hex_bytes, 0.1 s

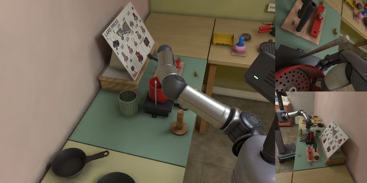R 112 830 1047, -23 95 -22, 70 32 64, 17, tips 13 25 104, 19 54 105, 5 54 105, -9 34 52. Base. Camera 943, -3 65 76, 100 5 0

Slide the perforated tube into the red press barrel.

8017ED7BD800800800C9B8008008008008008008008008008007FA813800800800
